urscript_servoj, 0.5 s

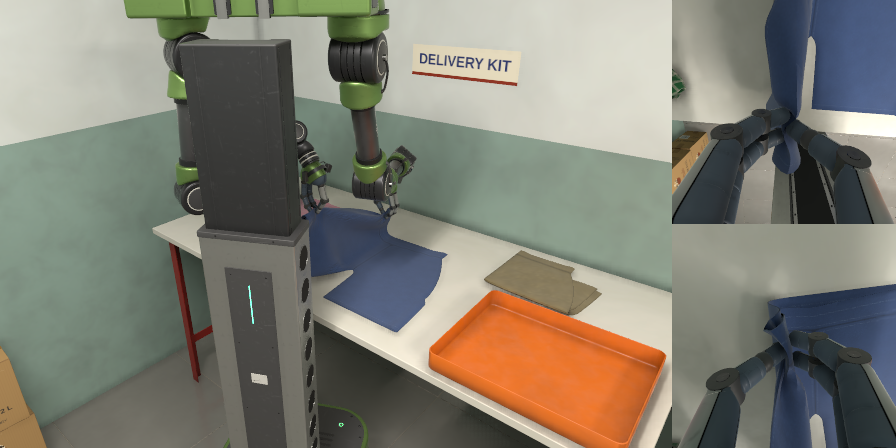R joints 7 12 78 38 -76 106, 572 -207 911, 0 0 -100, -47 -89 1, 1, tips 0 -6 146, 12 13 146, -12 13 147. L joints -46 -12 129 38 -99 121, 247 -39 1054, 0 0 -100, -46 -89 0, 0, tips 0 10 144, 12 -3 146, -12 -4 147. Torso joints 790. Base. Camera -1161 -492 1704, 87 24 -43, 25 -97 -2
servoj([0.1136, 0.2129, 1.3569, 0.6637, -1.3342, 1.8580]) # right
rq_move(252) # right
set_thumb([0.000, -0.006, 0.146]) # right
set_index([0.012, 0.013, 0.146]) # right
set_middle([-0.012, 0.013, 0.147]) # right
servoj([-0.8012, -0.2149, 2.2526, 0.6617, -1.7325, 2.1083]) # left
rq_move(255) # left
set_thumb([0.000, 0.010, 0.144]) # left
set_index([0.012, -0.003, 0.146]) # left
set_middle([-0.012, -0.004, 0.147]) # left
set_torso([0.790])
set_base([0.000, 0.000, 0.0000])

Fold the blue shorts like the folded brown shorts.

servoj([0.1076, 0.2196, 1.3461, 0.6611, -1.3277, 1.8614]) # right
rq_move(255) # right
set_thumb([0.000, 0.022, 0.128]) # right
set_index([0.012, -0.008, 0.137]) # right
set_middle([-0.012, -0.010, 0.136]) # right
servoj([-0.7866, -0.2164, 2.2527, 0.6695, -1.7386, 2.0972]) # left
set_thumb([0.000, -0.013, 0.131]) # left
set_index([0.012, 0.015, 0.136]) # left
set_middle([-0.012, 0.015, 0.136]) # left
set_base([-0.063, -0.117, 0.0001])
